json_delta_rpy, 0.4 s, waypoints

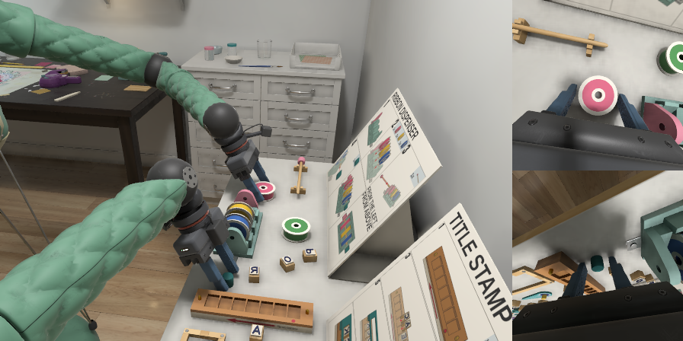R 650 -361 20, 40 -25 -88, 52 85 0, 40. L 784 -66 20, 46 -20 -87, -40 -92 0, 74. Base. Camera 587 -900 549, 19 85 -49, 98 -20 1

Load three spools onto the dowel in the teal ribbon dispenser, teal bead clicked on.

{"right": {"position": {"x": -0.3, "y": 0.0, "z": 0.3}, "grip": 0.09}, "left": {"position": {"x": 0.1, "y": 0.2, "z": 0.2}, "rotation": {"roll": 0.3, "pitch": 0.1, "yaw": 0.0}, "grip": 0.45}, "base": {"forward": -0.6, "left": 0.0, "turn_left": 0.0}}
